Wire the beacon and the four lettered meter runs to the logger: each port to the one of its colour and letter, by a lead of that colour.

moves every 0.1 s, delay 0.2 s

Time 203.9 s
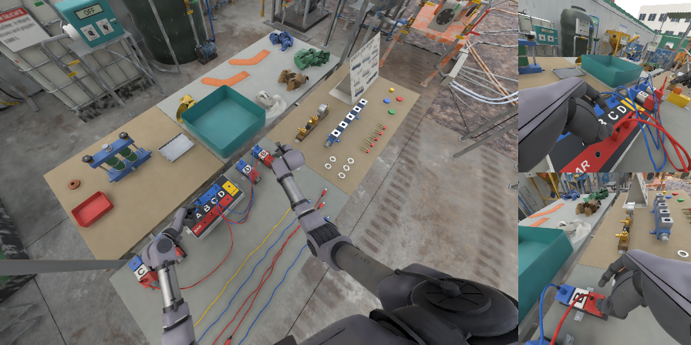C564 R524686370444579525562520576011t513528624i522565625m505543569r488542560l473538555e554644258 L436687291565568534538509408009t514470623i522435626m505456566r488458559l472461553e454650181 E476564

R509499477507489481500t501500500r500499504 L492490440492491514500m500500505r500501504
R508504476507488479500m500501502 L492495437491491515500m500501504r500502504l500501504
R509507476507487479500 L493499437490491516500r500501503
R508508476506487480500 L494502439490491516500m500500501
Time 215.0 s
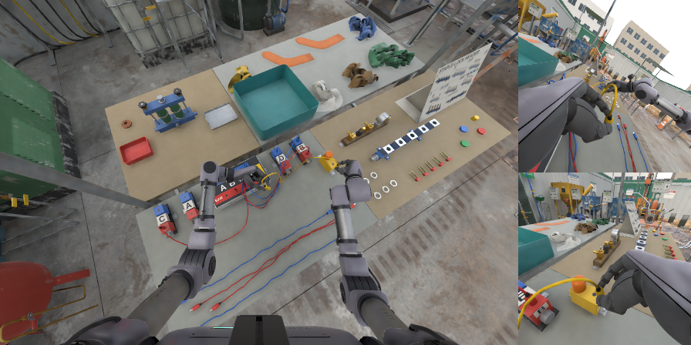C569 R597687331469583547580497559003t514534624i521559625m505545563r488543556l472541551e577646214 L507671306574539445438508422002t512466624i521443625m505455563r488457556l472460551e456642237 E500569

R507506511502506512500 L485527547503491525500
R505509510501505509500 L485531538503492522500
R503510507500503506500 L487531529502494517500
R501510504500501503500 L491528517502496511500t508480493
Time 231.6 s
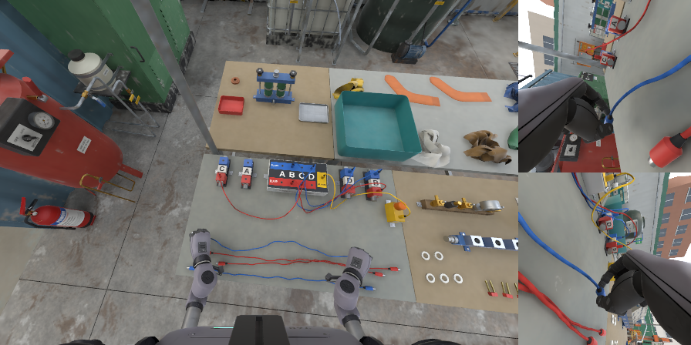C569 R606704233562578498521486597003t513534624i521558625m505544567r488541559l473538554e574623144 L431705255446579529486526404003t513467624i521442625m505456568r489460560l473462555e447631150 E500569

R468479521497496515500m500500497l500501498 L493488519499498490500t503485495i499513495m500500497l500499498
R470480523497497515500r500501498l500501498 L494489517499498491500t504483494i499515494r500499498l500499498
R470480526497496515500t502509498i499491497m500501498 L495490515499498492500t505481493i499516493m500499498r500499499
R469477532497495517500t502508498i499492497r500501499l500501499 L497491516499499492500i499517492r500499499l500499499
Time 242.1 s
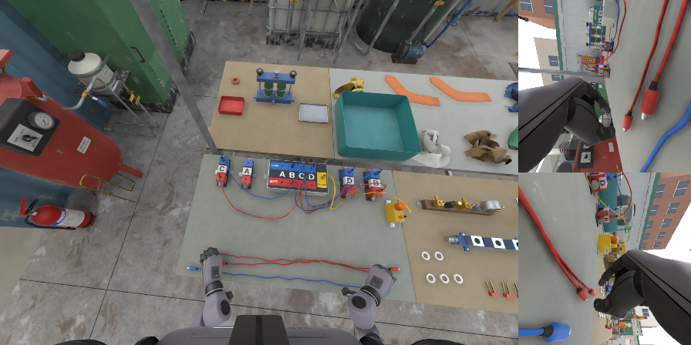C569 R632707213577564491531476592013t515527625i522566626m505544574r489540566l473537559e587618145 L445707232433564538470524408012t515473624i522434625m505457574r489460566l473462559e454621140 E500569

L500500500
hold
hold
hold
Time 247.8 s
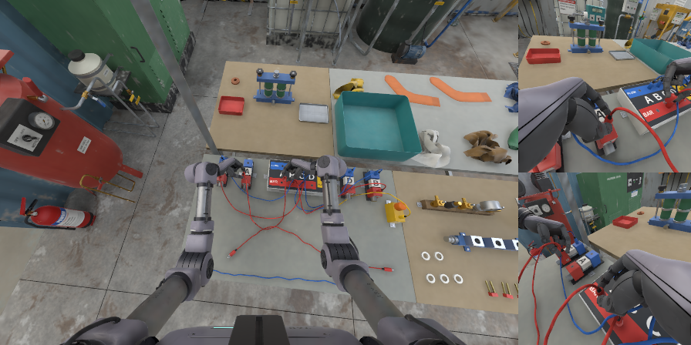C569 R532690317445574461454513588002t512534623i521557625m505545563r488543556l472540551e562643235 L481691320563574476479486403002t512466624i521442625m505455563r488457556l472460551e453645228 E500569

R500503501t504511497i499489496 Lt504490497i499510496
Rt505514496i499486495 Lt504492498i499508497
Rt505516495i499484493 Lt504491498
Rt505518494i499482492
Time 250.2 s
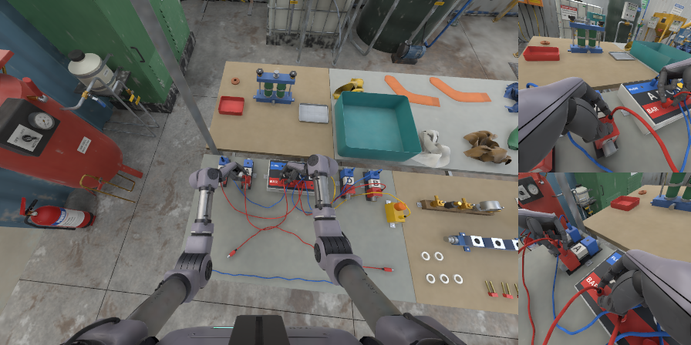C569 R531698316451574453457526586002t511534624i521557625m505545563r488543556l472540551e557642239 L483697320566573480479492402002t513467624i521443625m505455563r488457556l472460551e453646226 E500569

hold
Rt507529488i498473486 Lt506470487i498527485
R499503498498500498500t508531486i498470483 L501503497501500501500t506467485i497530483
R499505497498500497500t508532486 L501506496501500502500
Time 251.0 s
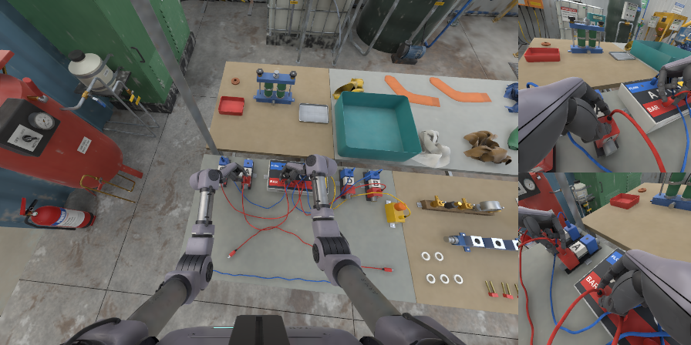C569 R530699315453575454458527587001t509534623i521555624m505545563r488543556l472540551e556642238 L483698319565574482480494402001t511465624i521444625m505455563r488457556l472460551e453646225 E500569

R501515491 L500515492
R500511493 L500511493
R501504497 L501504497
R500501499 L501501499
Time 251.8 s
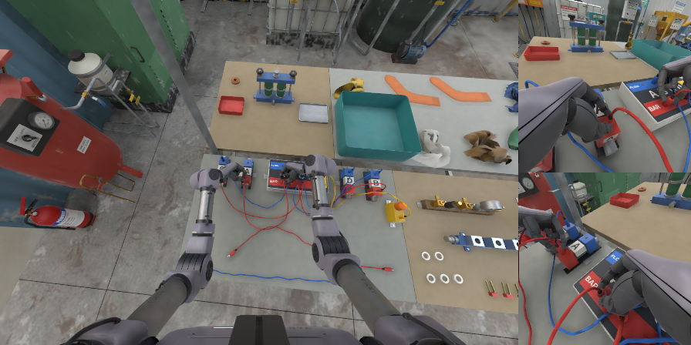C569 R530699316453575453458528587000t509535623i521555624m505545563r488543556l472540551e555642239 L483699320565574481480493402001t511465624i521443625m505455563r488457556l472460551e453646226 E500569

R501501500t510529488i498474486m500500501r500500501l500500501 L500501500t507470487i498528485m500500501r500500501l500500501
R501500500499500500500t508516495i499488494m500499505r500498504l500499504 L500500500t506484494i499514493m500501505r500502504l500501504
R501499500500500500500t507499500i501504500m500501507r500497507l501498507 L499499500t504501500i500497499m500501509r500502508l501503506
R500498500t506493501i501510501m500499509r500499505l500499506 L500498500t504508501i501491500m500499508r500500507l500501505
R503493503t507491501i501510501m500499507r500499507l500499506 L496492503500500500500t504509501i501491501m500500506r500501506l500501505
R508486508t505492501i501508501r500500506l500499505 L490485506t503508501i501493501m500500504r500501504
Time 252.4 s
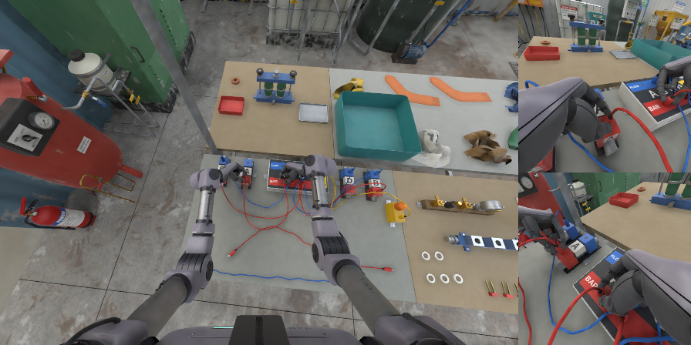C569 R530699316453576454459528587003t511534623i521559625m505545568r489540561l473538556e555642239 L483699319564574481480492402003t513466624i522440625m505456569r489459561l473462555e453646226 E500569

R513476512t501497500i500503500m500500502r500499504 L485476508t500503500i500498500
R514466513t499500500i500499500r500500501 L484467508t499500500l500500501
R513459510 L485461506i500501500l500500501
R511458505t499501500i500499500l500500499 L485462500
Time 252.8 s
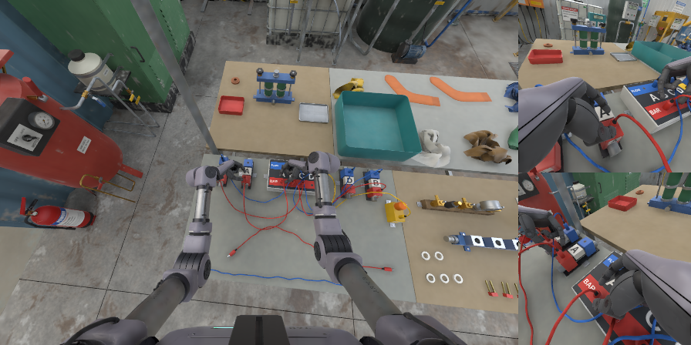C569 R534692319453575454459528587015t517526624i522567626m505544574r489540567l473537562e559640241 L479691322564574481480492402014t516474624i522433625m505456574r489460566l473462559e450646227 E500569

R514463494500501498500l500500498 L481470487501500502500
R521477478501502494500 L474485472503498507500
R529489462502504490500 L467497459505496513500
R533496452503507486500 L464504451507494518500
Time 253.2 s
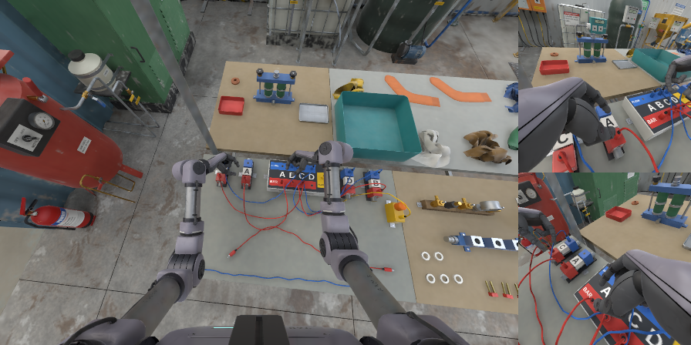C569 R541675318455578455461528588013t515527624i522566626m505544574r489540566l473537560e563642238 L470677318561577484481494402013t515473624i522434626m505456574r489460566l473462560e445647222 E500569

R535499450504508482500 L463507450509494521500
R535502450504508481500 L463510450509494522500
R534505451504508480500 L464512451508494522500
R535507449504508480500 L465514449508494522500
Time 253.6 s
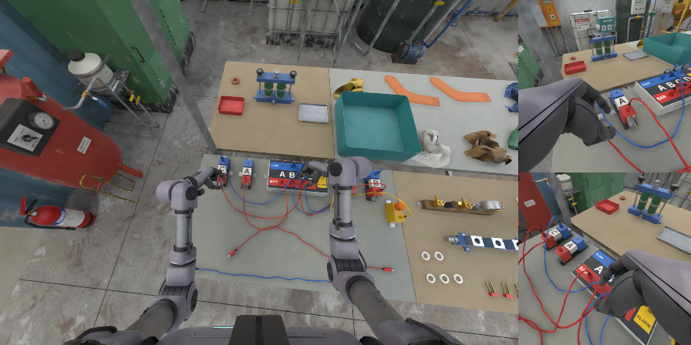C569 R555674299470588464477530593013t515527624i522566626m505544574r489540566l473537560e568647217 L454680299539592497491501400013t515473624i522434626m505456574r489460566l473462560e443649197 E500569

R533509448504508480500 L466516447507495523500
R533511448504508480500 L468517447507496523500
R532512450504507480500 L471517448507496523500
R532513449505507480500 L473518446506496524500
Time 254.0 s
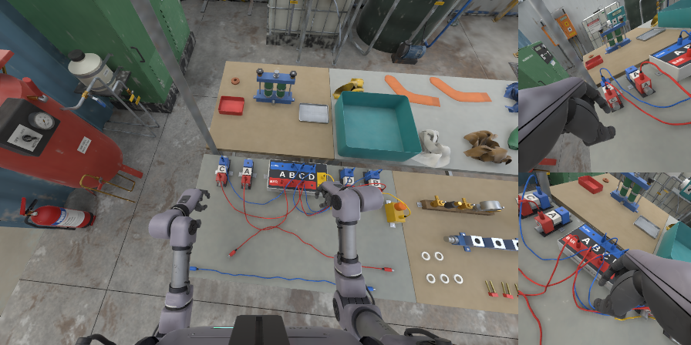C569 R570677279492596473497527596013t515527624i522566626m505544574r489540566l473537560e568648192 L439685278509599509497510401013t515473624i522434626m505456574r489460566l473462560e446643170 E500569

R532514448505507480500 L477518446505497523500
R531514449505507480500 L482517451504497521500
R530516449505507480500 L487514459504498518500
R530517448505507480500 L493511469503499513500
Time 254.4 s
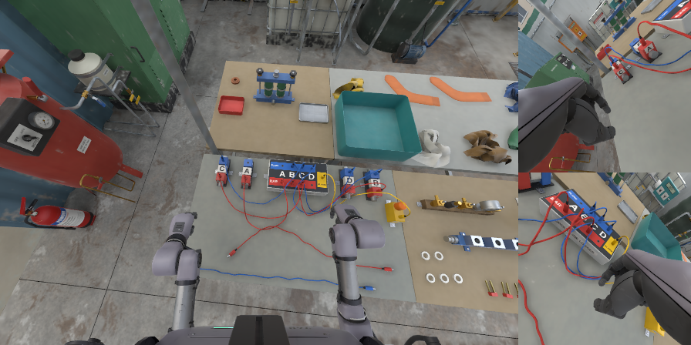C569 R582682261513597478511520597013t515527624i522566626m505544574r489540566l473537560e566640165 L429691260481597516497516401013t515473624i522434626m505456574r489460566l473462560e452630149 E500569

R529517450504506481500 L496508478502499509500
R526517453504505482500 L497506484501499507500
R524517455505504483500 L499505485501499507500
R521516458505504484500 L499506484501500507500
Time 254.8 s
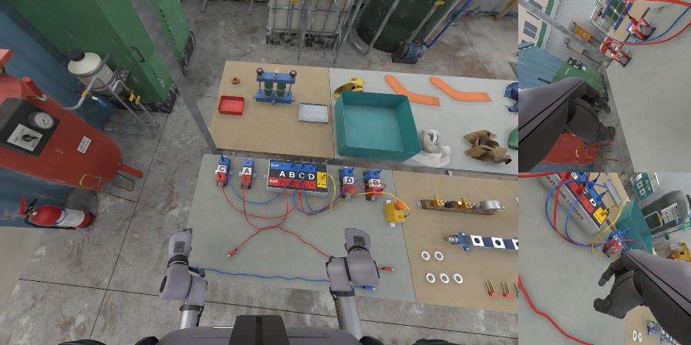C569 R597689238539591483526507596013t515527624i522566626m505544574r489540566l473537560e566625145 L425695247463591519497519402013t515473624i522434626m505456574r489460566l473462560e450623142 E500569

R521516459504504485500 L499507480502500508500
R520515461504504486500 L499508476502499510500
R521516461505504486500 L501510470502498512500
R523518459505504484500 L505512464503498515500
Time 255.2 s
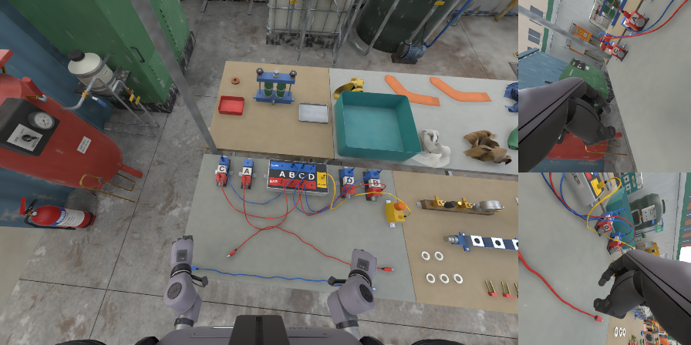C569 R605694224554583485531497595013t515527624i522566626m505544574r489540566l473537560e572615136 L424697240454587520495520402013t515473624i522434626m505456574r489460566l473462560e442619137 E500569

R521520461505503485500 L509514461503499517500
R518520464505503487500 L513515461503499517500
R515519471504502489500 L515516467502499514500
R510517481503502493500 L513516478502500510500
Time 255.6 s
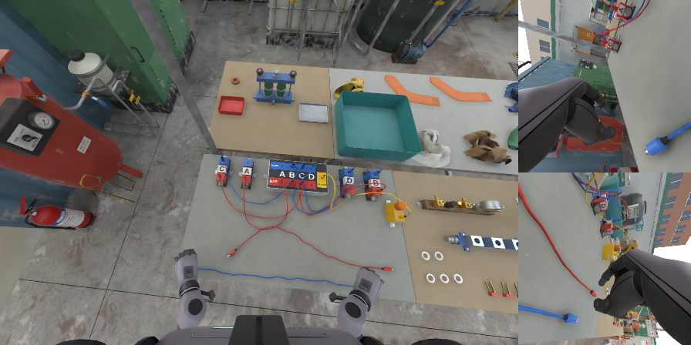C569 R614701207570570488533483593013t515527624i522566626m505544574r489540566l473537560e576612135 L426702226436573521493522403013t515473624i522434626m505456574r489460566l473462560e446615134 E500569

R505514490501501496500 L507513489501500506500
R502508497 L502507495
R501503498 L501503498
R500500499500501500500 L500501499500500500500
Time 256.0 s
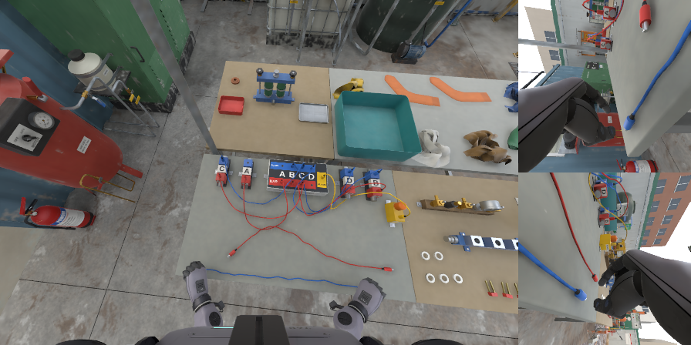C569 R618707200576564489533477592013t515527624i522566626m505544574r489540566l473537560e576615137 L430707217426564522491523403013t515473624i522434626m505456574r489460566l473462560e451616135 E500569

hold
hold
hold
hold
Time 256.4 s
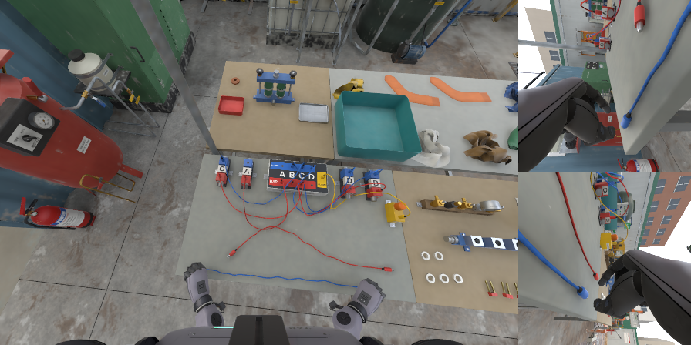C569 R618707200576564488534477591013t515527624i522566626m505544574r489540566l473537560e576615137 L430707217426564522491523403013t515473624i522434626m505456574r489460566l473462560e451616136 E500569

R499508501 L501507500
R499516501501501500500 L501515500
R499519501 L501519501500501500500
R499517501500501501500 L500517500
R499513500 L500513499
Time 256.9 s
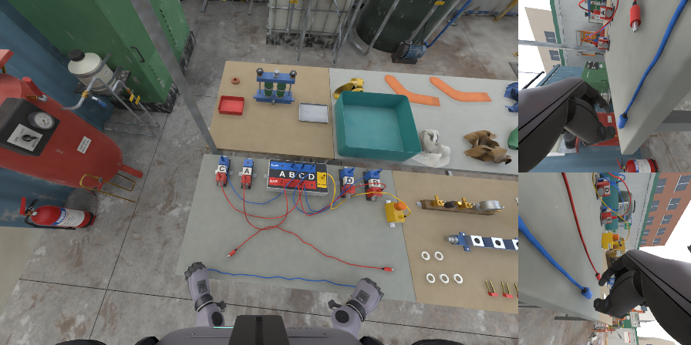C569 R618711200576564488534476591013t515527624i522566626m505544574r489540566l473537560e574619140 L430711217426564522491523403013t515473624i522434626m505456574r489460566l473462560e450620138 E500569

R500509500 L500509500
L500505501
R500503499
Rt503499501
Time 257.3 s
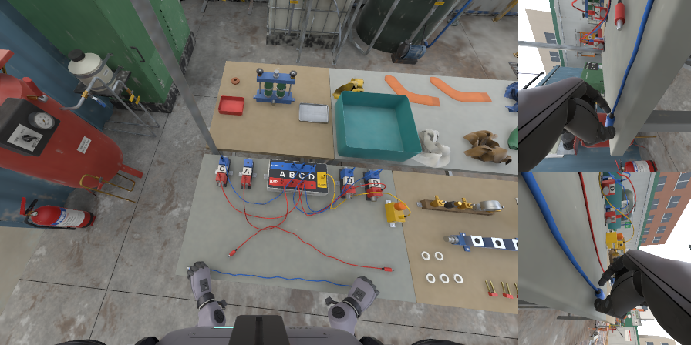C569 R618716200576564487535477591012t513528624i522566626m505544574r489540566l473537560e574621142 L430716217426564523490523403013t513473624i522434626m505456574r489460566l473462560e450622140 E500569

L500501500t503500500
R501501500t504499501i500498500 Lt503499500i500502500
Rt503503501i500495500 L500500500t503496500i500505500
R501500500t503504501
Rt503504500i500494500 Lt502496500i499505500
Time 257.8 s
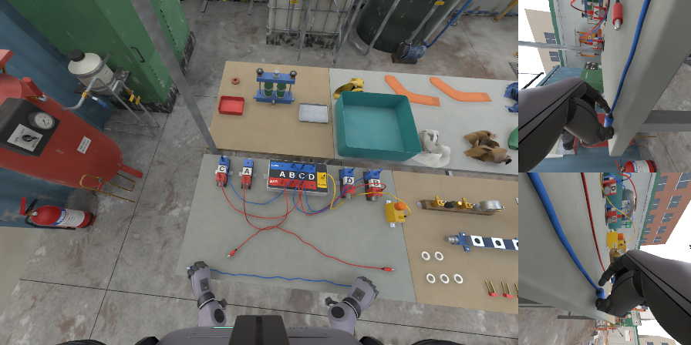C569 R618716200576564487535477591010t512529624i522564626m505544574r489540566l473537560e574621142 L430716217426564523490523403011t513472624i522436626m505456574r489460566l473462560e450622140 E500569

Rt502506500i499494500 Lt502496500i500505500
R500500501t502506500i499494500 L501499500i499505500
R498499501t502504499i499496498 L502498500t501496500
R497497500t503512496i499489495m500500498r500500498l500500498 L503497500t501495498i499507497m500500499r500500499l500500499
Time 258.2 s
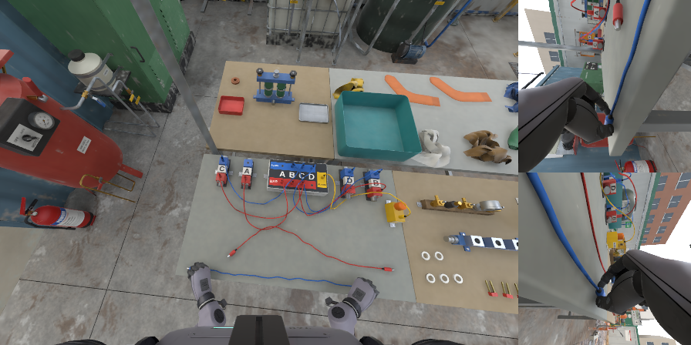C569 R618716200576564487535477591004t513533625i521559627m505544574r489540566l473537560e574621142 L430716217427564523490523403005t514468624i522441626m505456574r489460566l473462560e450622140 E500569

R496494500t504518493i499482492m500500497r500500497l500500497 L503494500t501489497i499512495m500500497r500500497l500500497
R494486502500501500500t502512496i499489496m500500497r500500497 L501487504500499496500t501491497i499509496
R490476505501503501500t502508498i499491497m500500497r500500497l500500497 L498480509500498492500t502490497m500500497r500500497
R485463511501506503500m500500497r500500497 L492474520500497485500m500500497r500500497l500500498
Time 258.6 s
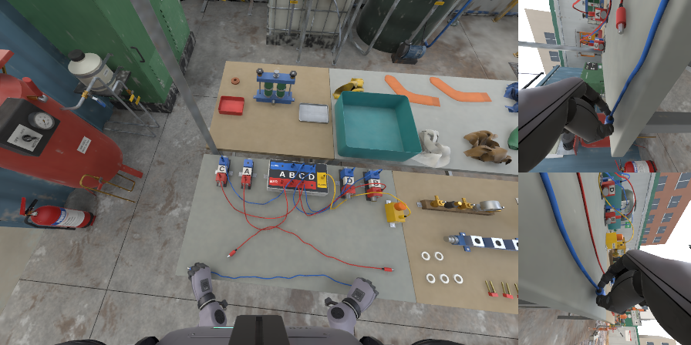C569 R616713200576564487536477591002t513534624i521559626m505544571r489540564l473537557e573620140 L432713217428565522491523403003t513468624i521443625m505456572r489460564l473462557e451620139 E500569

R482454516502508505500t503509497i499489496m500500497r500500497l500500498 L490472529500497480500m500500497l500500498
R482449523502512508500t503512496i499488495m500500497r500500497l500500498 L492472535500498478500i499509497m500500497r500500497l500500498
R484449529502514512500t503514495i499486494m500500497r500501497l500501498 L496476535500499479500m500500497r500500497l500500498
R486455535502514517500t503516495i499484494m500500497l500501498 L498480533500500481500i499510497m500500497l500499498
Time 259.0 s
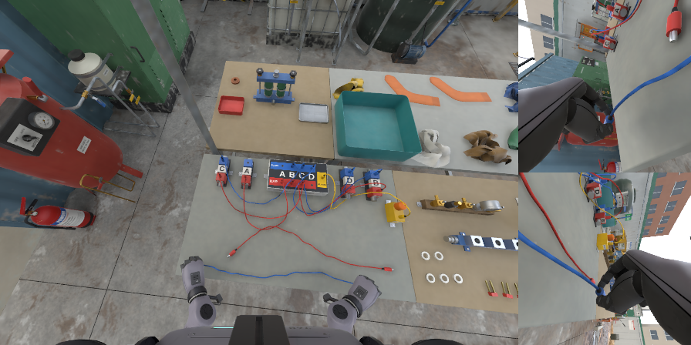C569 R609696206568570480548478585002t513534624i521558625m505544568r489540560l473537555e566613134 L429703228446582520501524403003t513467624i521442625m505456569r489460561l473462555e446616135 E500569

R485463538503513521500t503518494i498483493m500500497r500501498l500501498 L498483530500500484500t503488497i499512496m500500497r500499497l500499498
R483475541504509524500t504520493i498481492m500500497r500501498l500501498 L498487525500500488500t503486496i499514495m500500497l500499498
R479483544505504526500m500501498 L497489520500500491500t503484495i499516493m500500497l500499498
R476489546505500526500t505513496i499486495m500501498r500501498l500501499 L497492515500500493500t504482494i499518492m500499498r500499499
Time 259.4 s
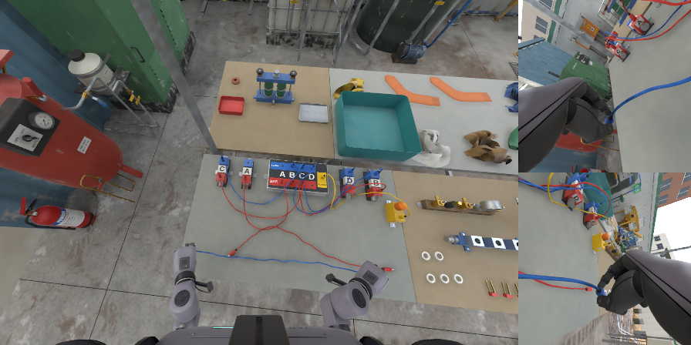C569 R601681221541587473566492574001t512535624i521558625m505544564r488541557l473539552e558619138 L429696240467592520506523403003t513467624i521443626m505456565r488459557l473461553e447618137 E500569

R472491548506498525500t505507498i499491497r500501499l500501499 L497493514500501494500t504480493i498519491l500499499
R469491550507495524500t505510497i499489496l500501499 L500494515499501495500t505480493r500499499l500499499
R468491549507493522500t504512496i499487494 L502493516499501494500r500499499
R467489550506491521500t503515495i499485493 L506490523499502491500
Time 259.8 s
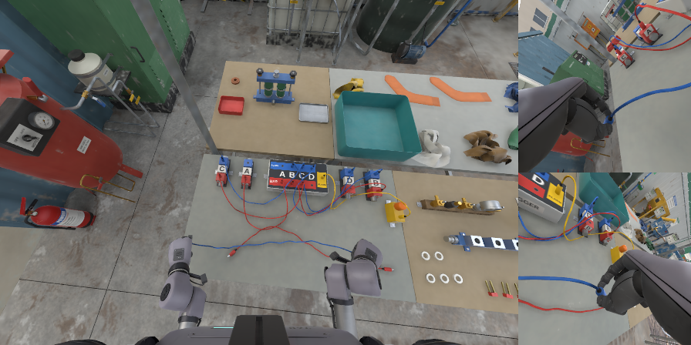C569 R589678241508598481564510576003t513534624i521558626m505545562r488543556l472540551e558631151 L428693246476595520507522403002t512467624i521444625m505455563r488458556l472460551e453622140 E500569

R465487550506490521500t504517495i499483493 L508486531499503487500t506483495i499515494
R465485550507489520500t504519493i498481492 L514483541499504484500t506485496i499514495
R465484549506488518500t505520493 L520481547499505482500t507483494i499516493
R465482550506487517500t505519493 L525479552499506482500t506482494i498519492
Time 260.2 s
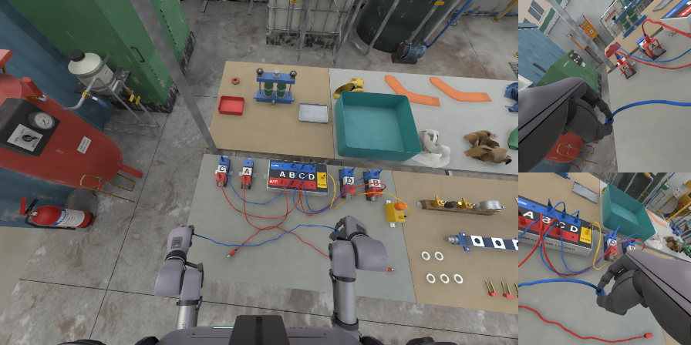C569 R574672261481598489548519586002t512535624i521558625m505545562r488543556l472540550e559641168 L432688258493598520507520402002t512466624i521443625m505455563r488457556l472460551e453629148 E500569

R464481551506485517500i498480491 L527480554499507482500t506480493i499520491
R466482551505485515500 L529482553498507483500
R467484552504484514500 L531484552497507484500
R467486556503483514500 L532485554497507485500
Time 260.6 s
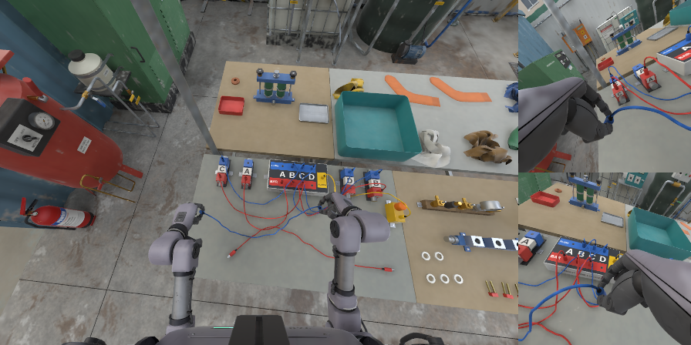C569 R558665282462592490525520595002t512535624i521558625m505545562r488543556l472540550e560648189 L444680280519597518502517402002t513466624i521443625m505455563r488457556l472460551e449642168 E500569

R471489557503483513500 L533488553497507486500
R474497558502484512500 L534490552496507486500
R476505559502485511500 L535492552495507487500
R480515558501486511500 L535495553494507488500
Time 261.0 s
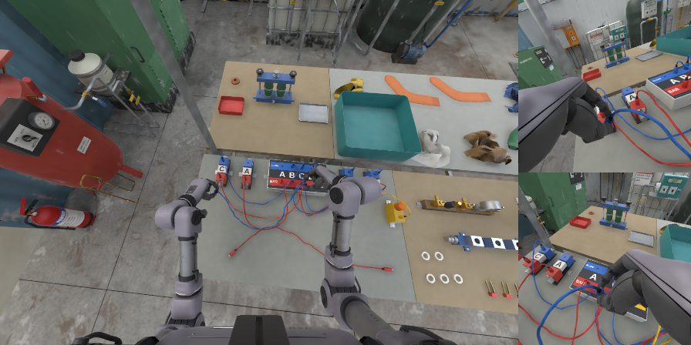C569 R545660305449584482497519598002t512535624i521558625m505545562r488543556l472540550e561648216 L459675301539591510495513401002t512466624i521443625m505455563r488457555l472460551e452648194 E500569

R484524555501488510500 L535499553493506489500
R488533548501492508500 L533504553492506489500
R491539540501495506500 L531510552490505490500
R494541530500497505500 L525518548489504491500
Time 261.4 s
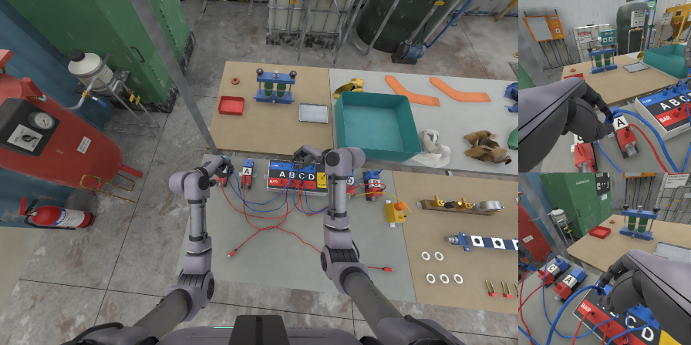C569 R536669329441576473475515596002t512535624i521558625m505545562r488543556l472540550e562642237 L475674325556583495486503401002t512466624i521443625m505455563r488457555l472460551e455647221 E500569

R497540522500498503500 L520526542488503492500
R499540515500500502500 L512533533489502494500
R499535510 L505534523492500497500
R501528504500501500500 L500530511495499499500
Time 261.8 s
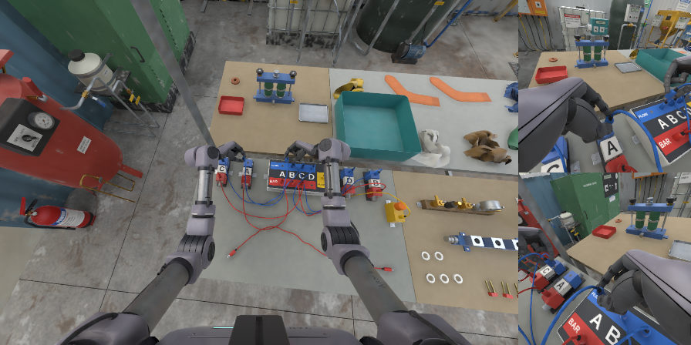C569 R535683337439573471471514595002t512535624i521558625m505545562r488543556l472540550e562637248 L483682340563575480480491402002t512466624i521443625m505455563r488457555l472460551e454638245 E500569

R501521501 L499524504
R501513501 L499515502
R500505501t506516495i499483493 L499507500
Rt505509498i499489496 Lt507486495i499514494
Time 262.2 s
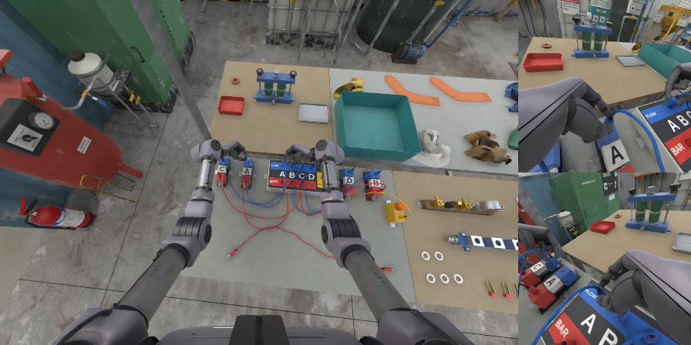C569 R535691339438573471472514595002t512535624i521558625m505545562r488543556l472540550e562634252 L483692343564573477481486403002t512466624i521443625m505455563r488457555l472460551e452633252 E500569

Rt505507498i499491497 L500501500t506492498i499508497
Rt504508498 L500501500
hold
Lt503490497
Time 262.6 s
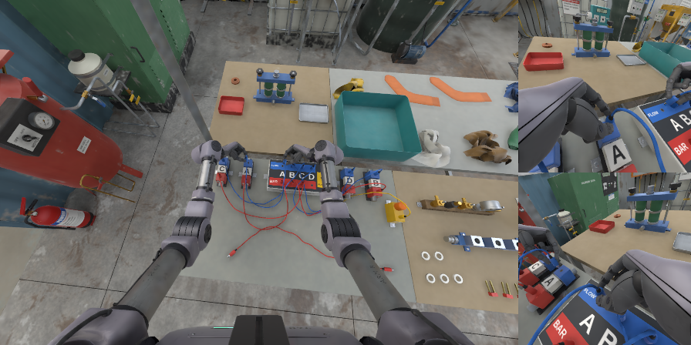C569 R535692339438573471472514595003t514533624i521558625m505545562r488543556l472540550e562634252 L483692343564574477481487403004t515468624i521442626m505455563r488457555l472460551e453633252 E500569

hold
R500501500
R499503499498500499500 L502502499501500500500
R497506499495500498500 L503504498503500499500
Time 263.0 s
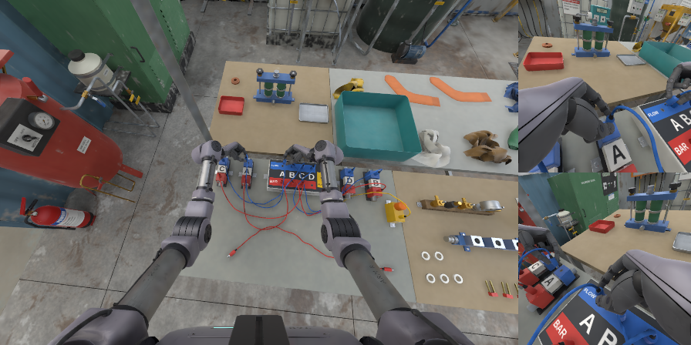C569 R535692339438573471472514595003t514533624i521558625m505545562r488543556l472540550e562634252 L483693343564574477481487403004t516468624i521442626m505455563r488457555l472460551e452633252 E500569

R496507499494500498500 L504505498504500499500t501490497
R497507500496500498500 L503505498503500500500
R499506500498500499500 L502504499502500500500
R499505500t501509497 L501504500
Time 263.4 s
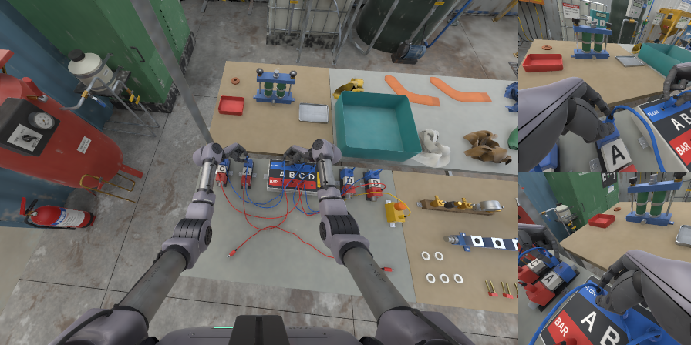C569 R534694338440573467473521594003t514533624i521558625m505545562r488543556l472540550e560632255 L485694342564574481481491402004t515467624i521442626m505455563r488457555l472460551e453635250 E500569

R500504500 L500504500
R500504500 L500504500
R500504499 L500505499
R500505499 L500505499
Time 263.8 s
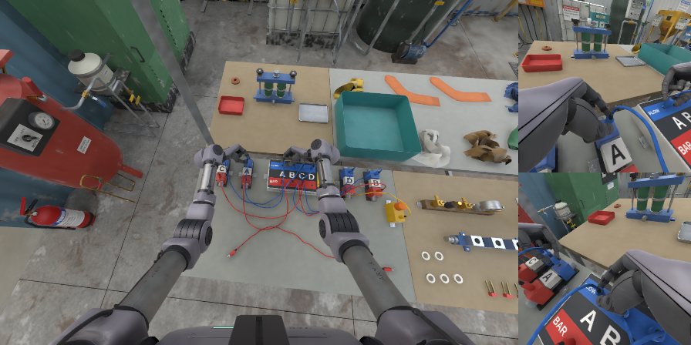C569 R533696338440573466472521594003t513533624i521558625m505545562r488543556l472540550e560632256 L485696342564574481481492402003t514467624i521442626m505455563r488457555l472460551e453635251 E500569

R499506498t502510497 L500506498t502490497i499510496
R500506497t502513497i499489496 L500507497t502488496i499512495
Rt503515496i499487495 Lt502485495i499514494
Rt503517495i499485494 Lt502483495i499515494
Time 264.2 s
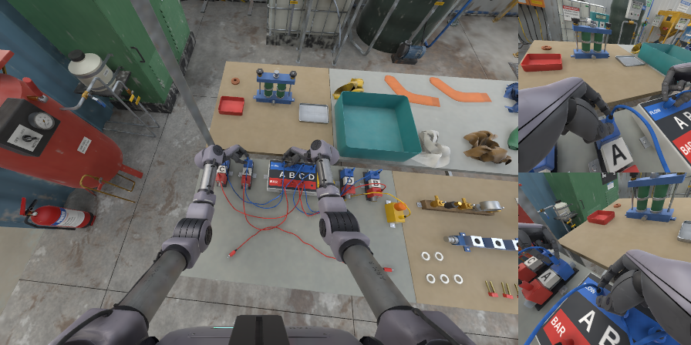C569 R533698338440573466473521594003t513533624i521558625m505545562r488543556l472540550e560631256 L485697342564574481481492402003t515467624i521443625m505455563r488457555l472460551e453634251 E500569

R500503498t503518494i499483493 Lt502481494i498517493
Rt503520493i498481492 Lt503479493i499519492
Rt504524491i498478489m500500501
R499503499498500498500t505531486i497471484 Lt503480493
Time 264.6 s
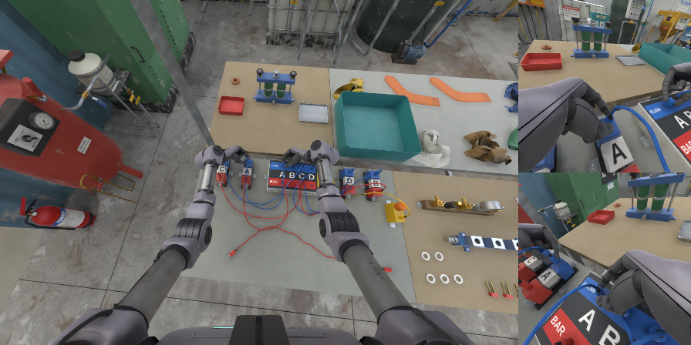C569 R533698338440573466473521594002t513534624i521557625m505545562r488543556l472540550e560631256 L485698342565574481481492402003t514467624i521443625m505455563r488457555l472460551e453634251 E500569

R498504499496500498500t506532485i498471483
R498507497t507533485i498471484
R499511494499500499500
R499514493
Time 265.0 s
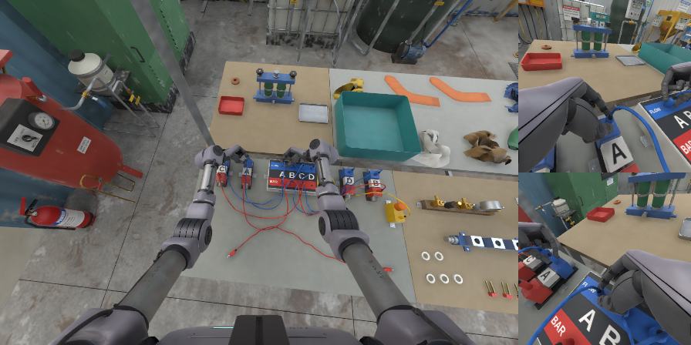C569 R533698338441572464473524593001t511534624i521556625m505545563r488543556l472540550e559630258 L485698342565574481481492402002t513467624i521443625m505455563r488457555l472460551e453634251 E500569

R498515493t508533485i498470483
R499513493
R499512493
R499507495
